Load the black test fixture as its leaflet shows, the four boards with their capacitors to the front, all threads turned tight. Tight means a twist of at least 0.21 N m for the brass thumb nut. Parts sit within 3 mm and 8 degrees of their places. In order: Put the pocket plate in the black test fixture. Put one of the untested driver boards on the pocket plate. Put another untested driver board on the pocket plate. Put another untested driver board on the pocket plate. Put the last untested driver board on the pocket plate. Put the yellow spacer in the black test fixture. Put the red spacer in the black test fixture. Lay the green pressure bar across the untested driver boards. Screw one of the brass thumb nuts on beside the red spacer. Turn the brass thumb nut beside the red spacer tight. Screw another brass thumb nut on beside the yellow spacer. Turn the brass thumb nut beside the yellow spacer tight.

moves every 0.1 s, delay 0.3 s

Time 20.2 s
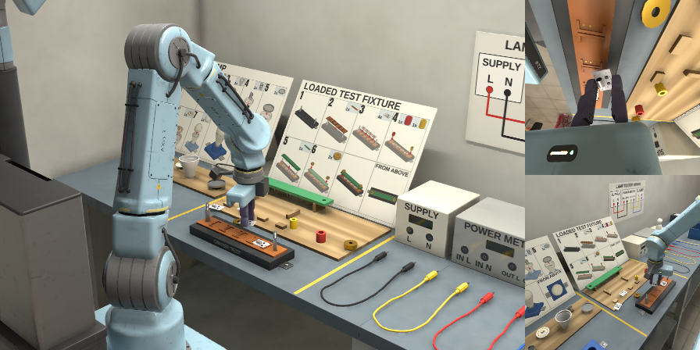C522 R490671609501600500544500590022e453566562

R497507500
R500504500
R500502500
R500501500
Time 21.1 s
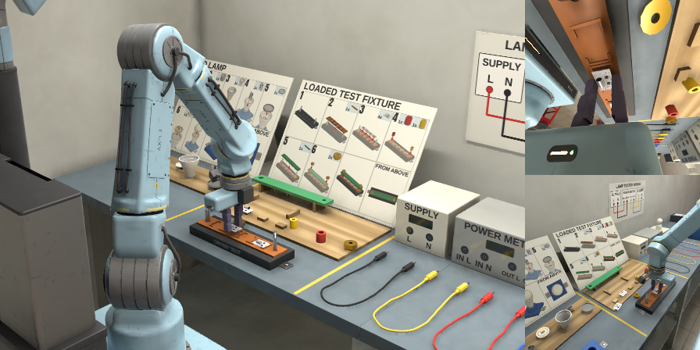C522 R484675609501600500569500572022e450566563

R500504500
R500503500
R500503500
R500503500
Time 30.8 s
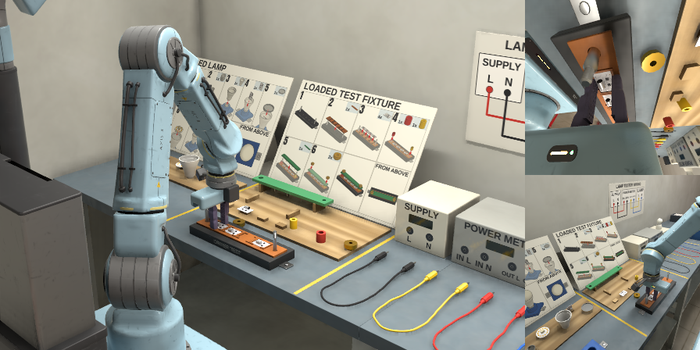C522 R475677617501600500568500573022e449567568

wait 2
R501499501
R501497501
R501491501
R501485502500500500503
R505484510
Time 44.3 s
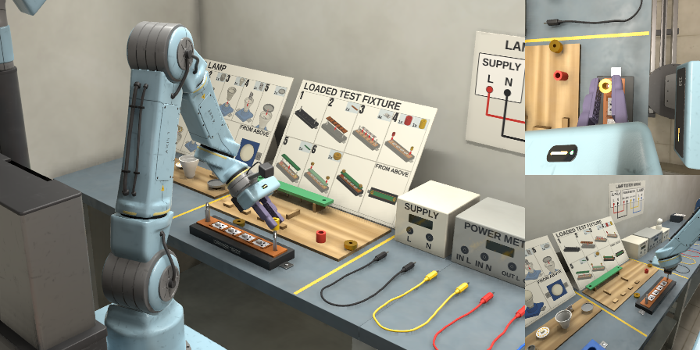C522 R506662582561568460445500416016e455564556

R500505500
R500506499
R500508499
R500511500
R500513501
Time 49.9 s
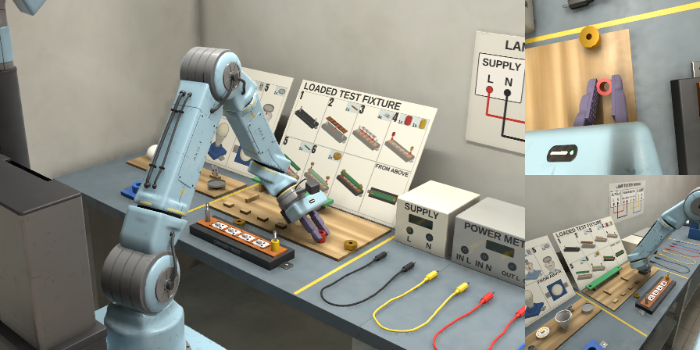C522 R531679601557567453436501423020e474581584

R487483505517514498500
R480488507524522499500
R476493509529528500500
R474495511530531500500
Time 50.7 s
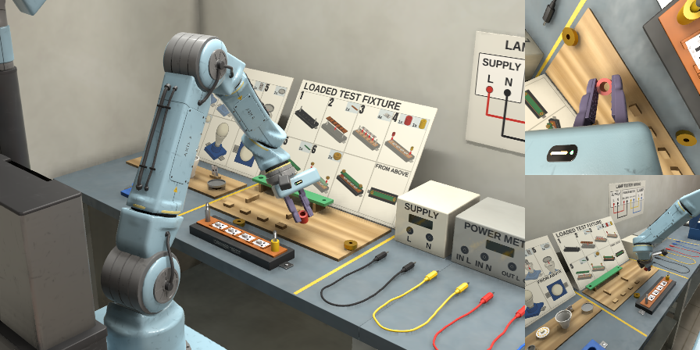C522 R520670605541585468411529464020e469572570

R473493510521537510500
R473493511518537512500
R473493511516538514500
R473493511514538516500
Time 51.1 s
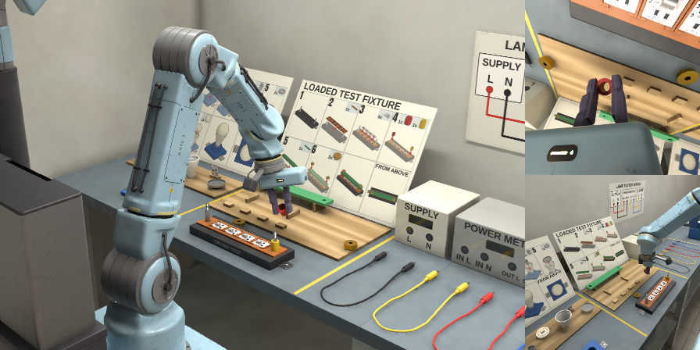C522 R506667610517598488408520534020e465568562

R473492510512538517500
R473492510509538520500
R473492510507537522500
R473492510506536523500
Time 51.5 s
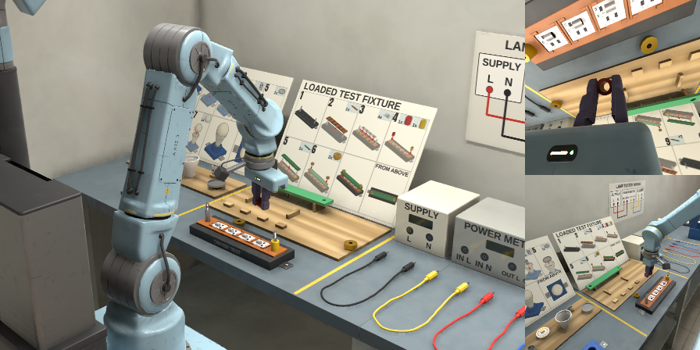C522 R494664615494599509442490581020e463565556

R473492510504535524500
R473491510502534527500
R473492510500532529500
R473494510498531531500
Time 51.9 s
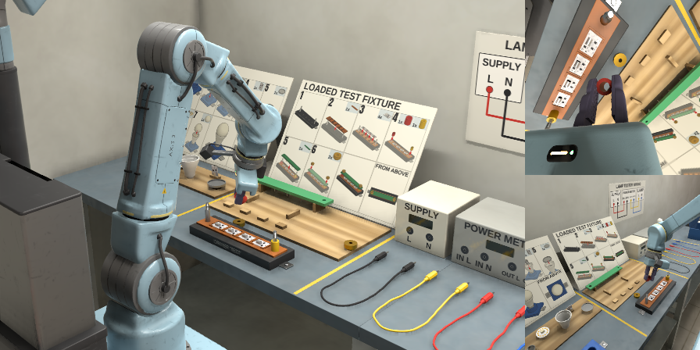C522 R482660619473592528500471596020e461564552

R474498510497528531500
R481506507497520524500
R489513504498512515500
R495513501499506507500
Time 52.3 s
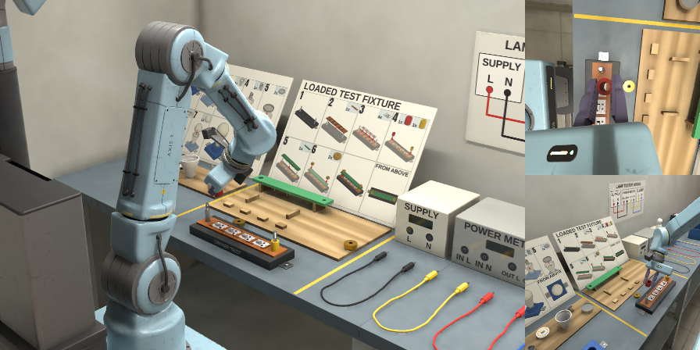C522 R471657623454577544555486582020e460563551

R498509500
R499504500
R500502500
hold
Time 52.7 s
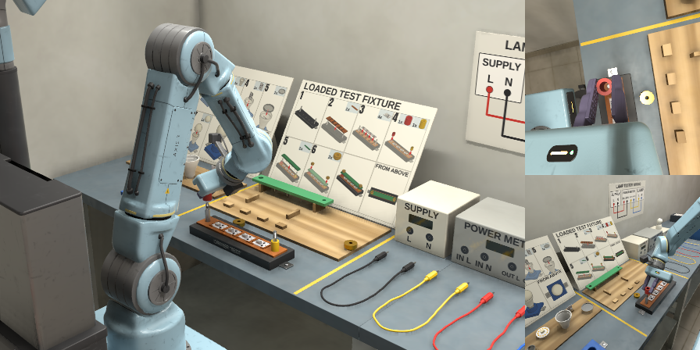C522 R466661625448569550569500572020e464565555

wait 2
R500502500500500501500
R500504500
R500505500
R500506500
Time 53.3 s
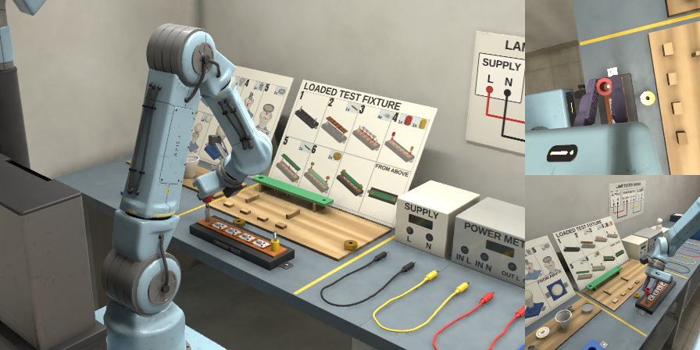C522 R466662625448569550569500572020e464565555

R500509500
R500511500
R500512500
R500514500
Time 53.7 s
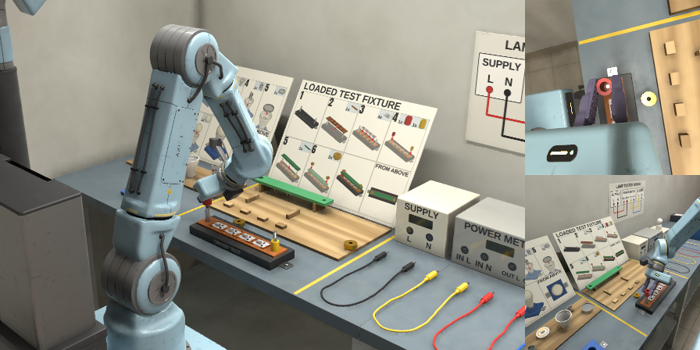C522 R466664625447568550569500572020e466566557

R500515500
R500514500
R500511500
R500508499
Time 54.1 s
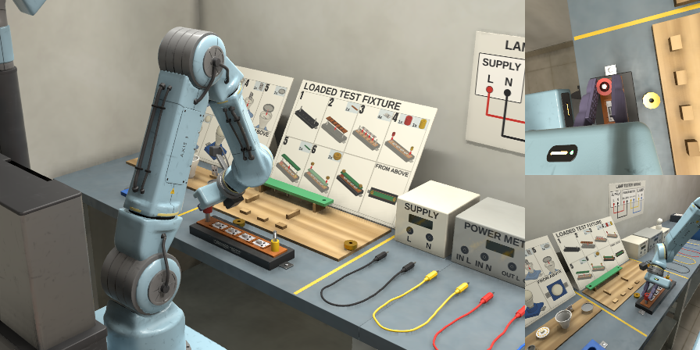C522 R466670625447568550569500573020e469568560

hold
R500501500
hold
hold
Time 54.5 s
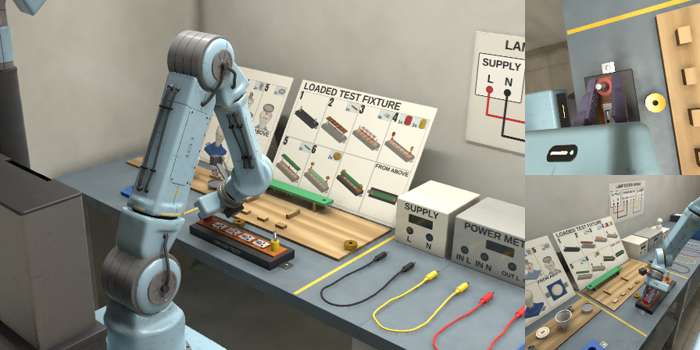C522 R466675625447568550569500573020e472570564

R500500500500500500510
R500500500500500500507
hold
hold
hold
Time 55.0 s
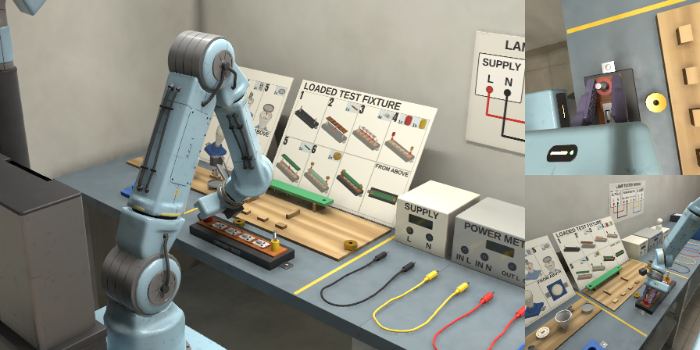C522 R466675625447568550569500573022e472570564

hold
R501500501
R501498501
R501491501
R501482500
R502472502
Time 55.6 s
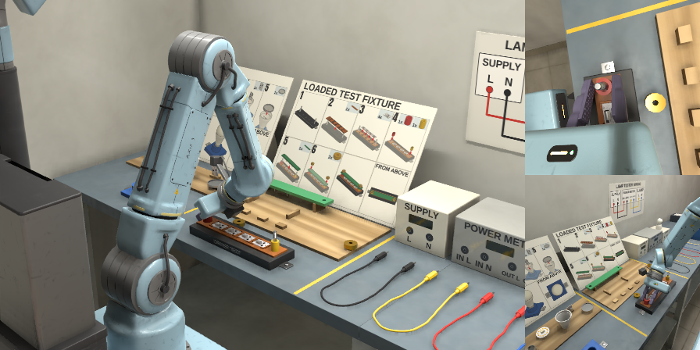C522 R467675625447568550569500572027e472570564

R506466506500500500517
R519473517
R532486528501500501500
R540500534
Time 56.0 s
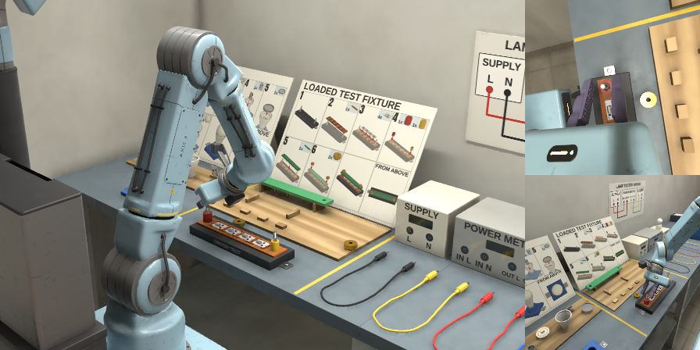C522 R467665626447568550569500572027e468567559

R542507535502500501500
R542511536502500501500
R541511535502500501500
R541512535
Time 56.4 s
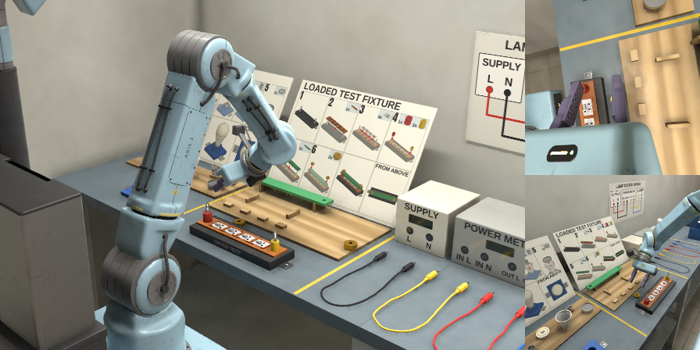C522 R481660638446568550569501573044e472569563

R541512535501500501500
R542512536502501501500
R540511534502501501500
R533509528
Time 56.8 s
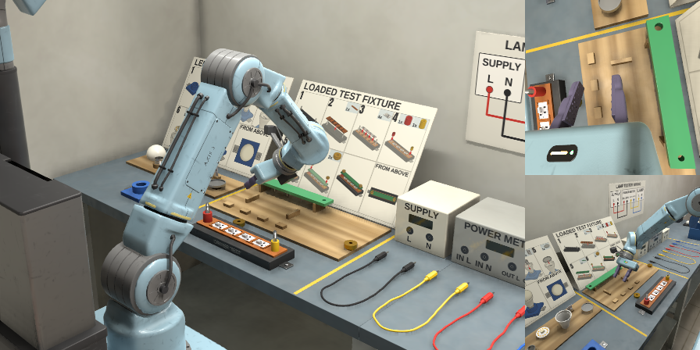C522 R497665652445566551568500573044e485581575

R524507520501500500500
R512504511
R504503504
hold
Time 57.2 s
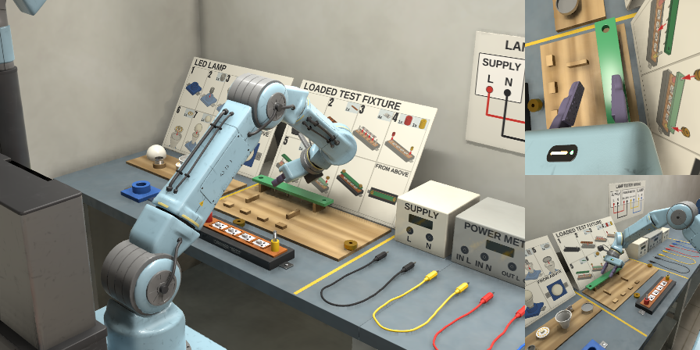C522 R514670667444565552568500573044e497595586

hold
R500507500
R500513501
R500515501
R499512500500500500485
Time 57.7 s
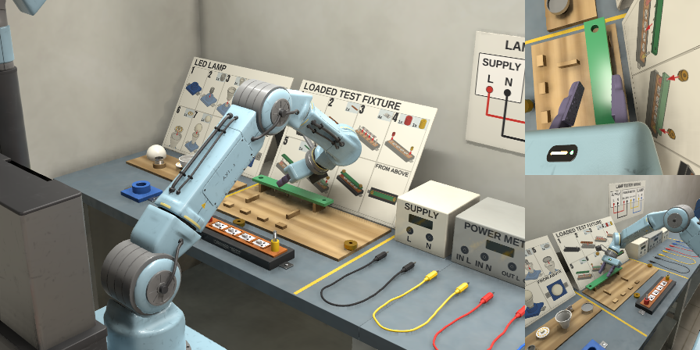C522 R516671669444564552568500573044e499599588

R499507499
R499502498
hold
hold
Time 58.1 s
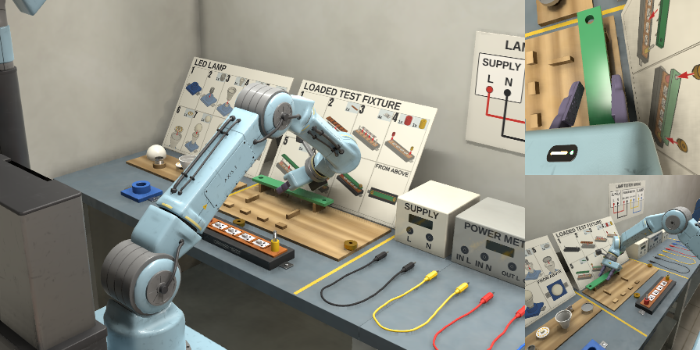C522 R516676669444564553568500573044e500601590

R500500500
R500500500500500500490
hold
hold
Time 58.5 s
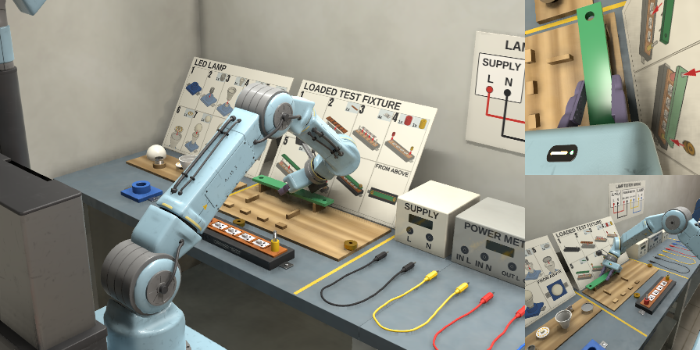C522 R516677669444564553568500573035e500601589

hold
hold
R500492500
R499483499
R496475493
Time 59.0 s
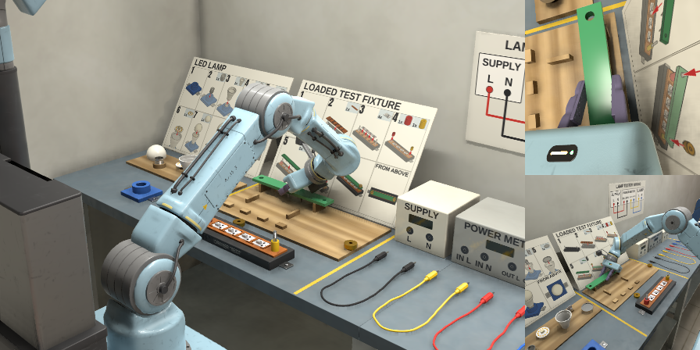C522 R516677669444564553568500573035e500601589

R492474484
R484481470
R478491459
R475494454
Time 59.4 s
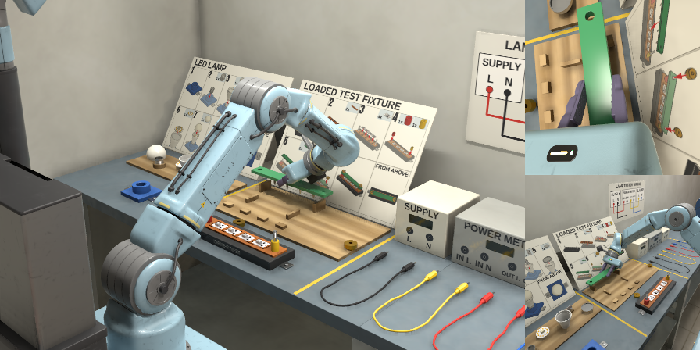C522 R515669667444564553569500573035e498597587

R474495452
R475495453
R475496454
R474496453
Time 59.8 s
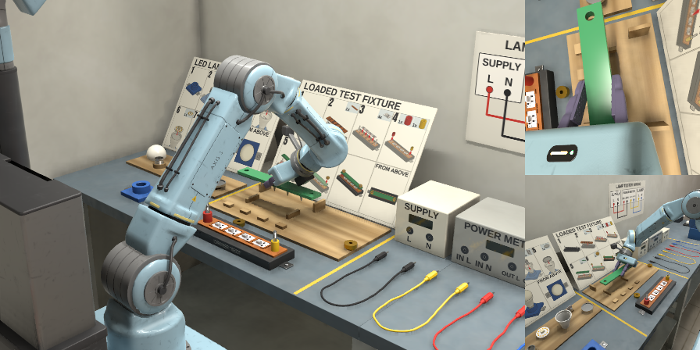C522 R506664649445564553569499572035e491584576

R475496454
R475495452
R476496455
R481503466
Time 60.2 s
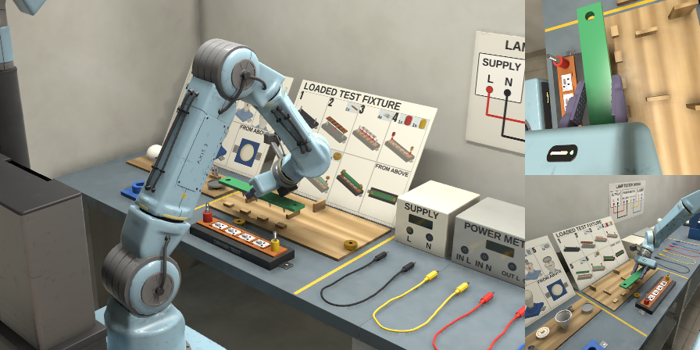C522 R495663628445564553569499572035e483574563

R488509478
R495509489
R498506496
R500504500
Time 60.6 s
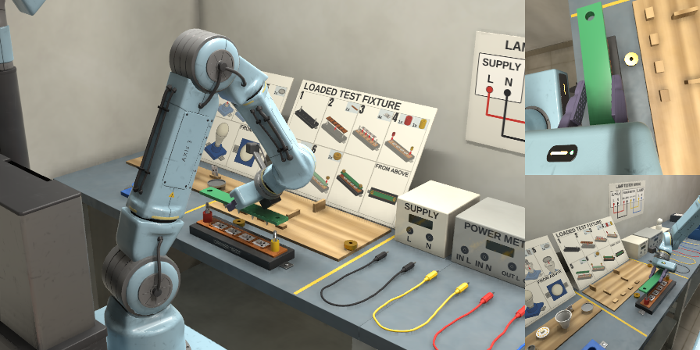C522 R486663611444564553569499573035e475567552

hold
R500501500
hold
hold
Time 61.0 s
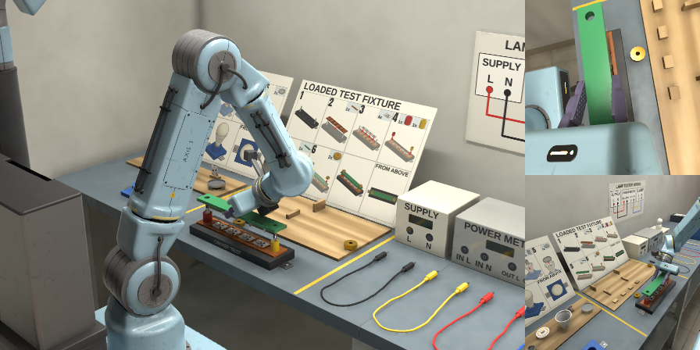C522 R485665610444564553569500573035e476568552

hold
R500501500
R500503500
R500505500
R500507500
R500508500
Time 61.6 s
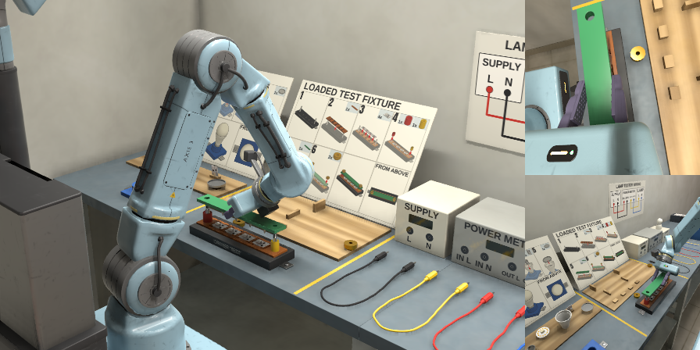C522 R485666610444564553569500573035e476568552

R500509500
R500509500
R500508500
R500506500
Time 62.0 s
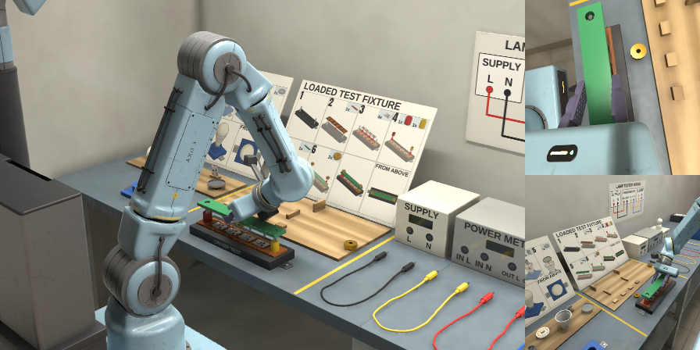C522 R485668610444564553569500573035e478569554

R500505500
hold
hold
R500500500500500500510
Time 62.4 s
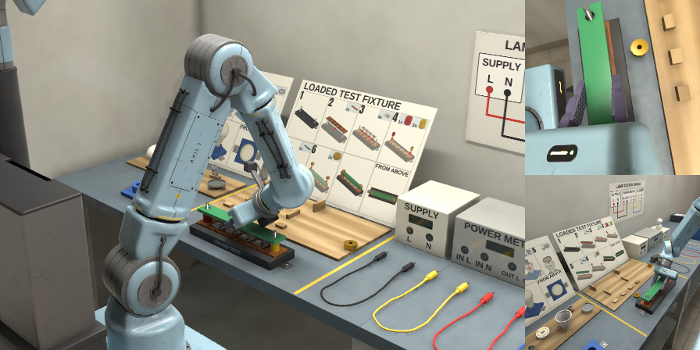C522 R485672610444564553569500573035e481570556

R500500500500500500506
hold
hold
hold
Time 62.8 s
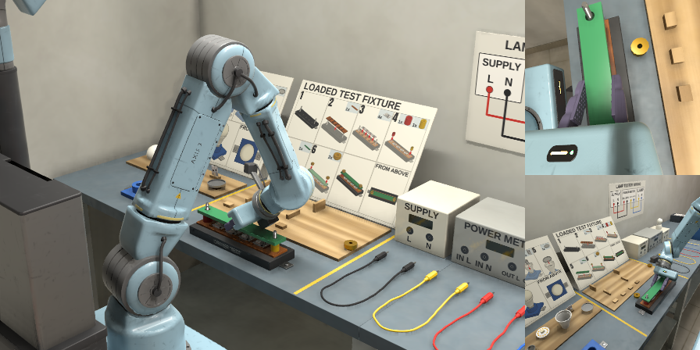C522 R485673610444564553569500573035e481571556

hold
R500500501
R501498501
R501491501
R500483501500500499500
R499475503501496495500
R499471506502491489500
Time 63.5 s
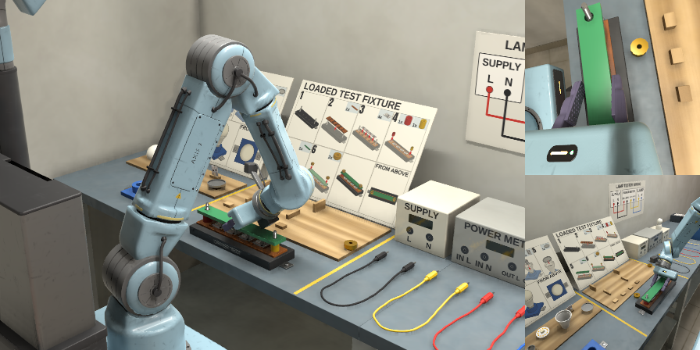C522 R485672610444564553569500573041e481571556

R497478512502484479500
R496490516502476471496
R496498519502471469500
R496502518501469470500
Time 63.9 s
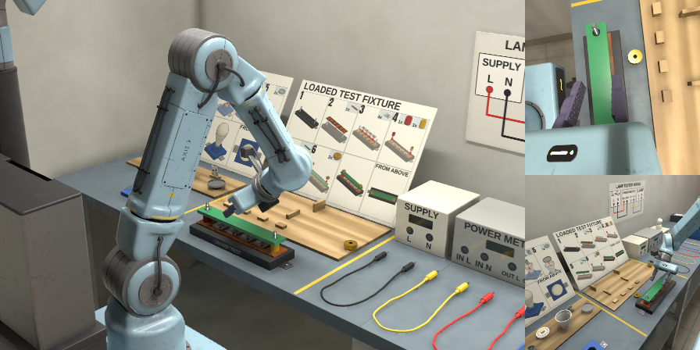C522 R485662611446568550563493577041e472566551

R496504518498468472500
R496504518496467474500
R496507519494465475500
R496512518492464477500
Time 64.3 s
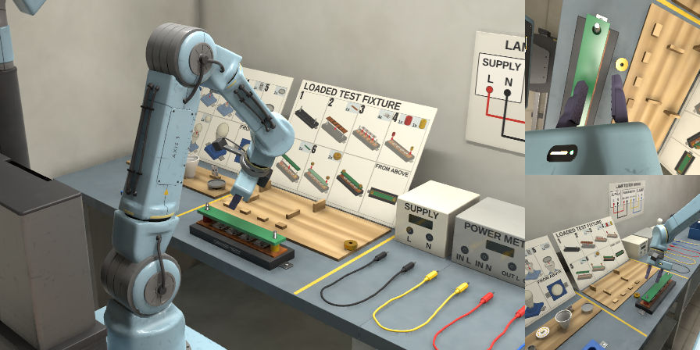C522 R484660619463587534518471594037e464564552

R497522517490465480500
R497530515490468484500
R498531510493480491500
R499527504496491496500
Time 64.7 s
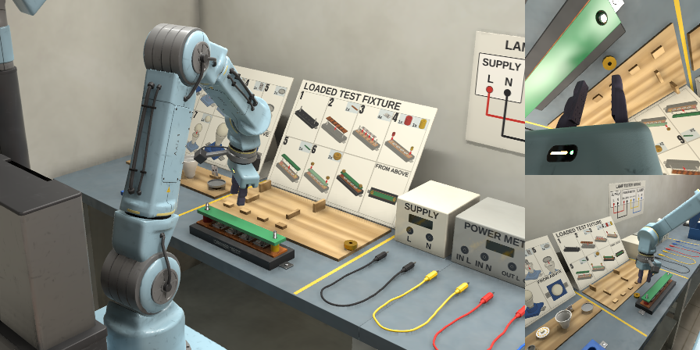C522 R482663626486598513459482589037e462566559

R500517500
R500507499
R500502499
hold
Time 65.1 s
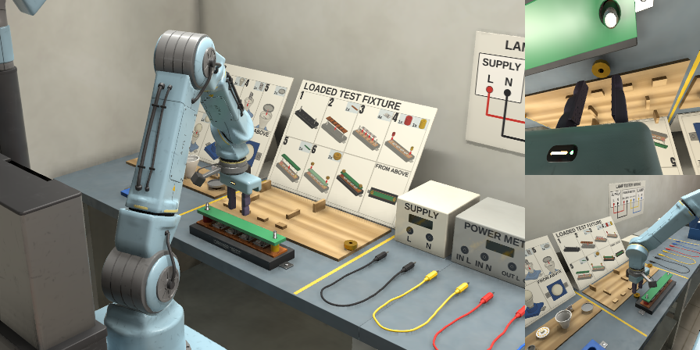C522 R481676631500600500431500572037e464571572

hold
hold
R500506500
R500512500
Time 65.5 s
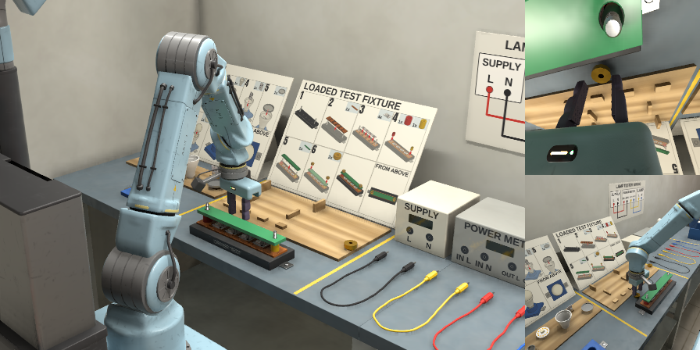C522 R481678631500600500431500572037e464572573

R500514500
R500511500500500499485
R501507499
R502503498
hold
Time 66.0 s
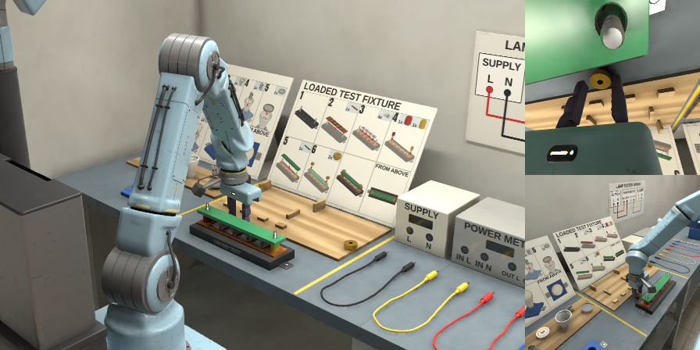C522 R481682631500600500431500572037e465573576

hold
hold
R500492500500500500492
R500482500500499500500
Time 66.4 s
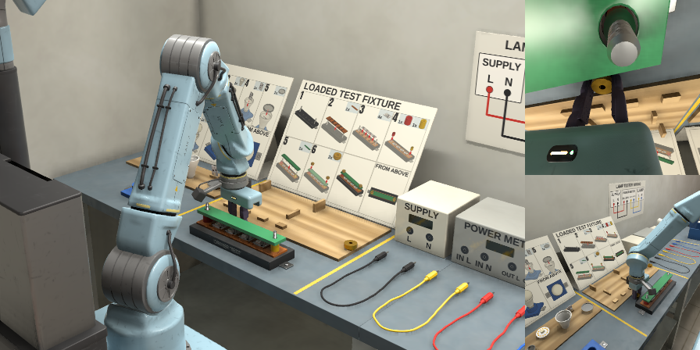C522 R482683630501600500431501572027e465574576

R499472499500493500500
R497468498500485500500
R495471497500473500500
R494478495500462500500
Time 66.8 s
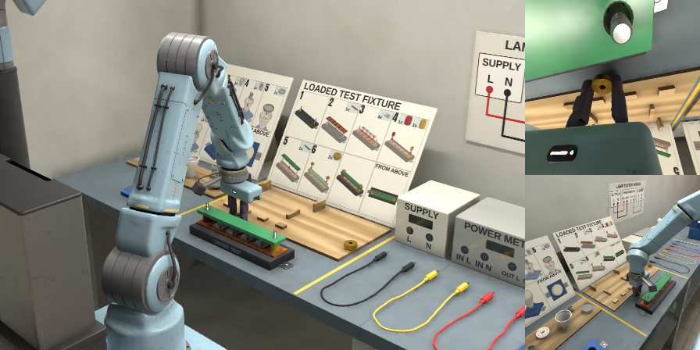C522 R482678630501600500429501571027e465572574

R494485495500456500500
R493489494500455500500
R493493494500456500500
R493494494500455500500
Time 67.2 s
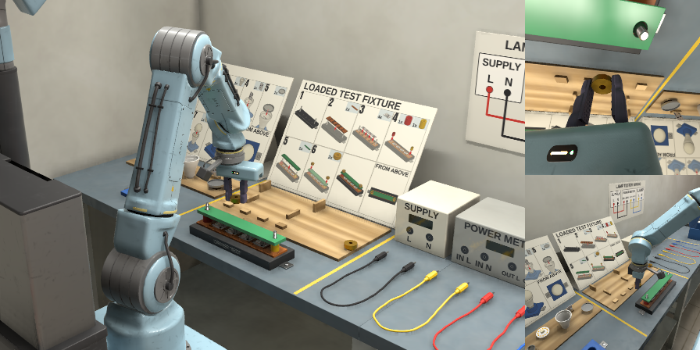C522 R480667629501600500405501531027e463568566

R493495495500456500500
R493496495500456500500
R493497494500455500500
R493497494500455500500
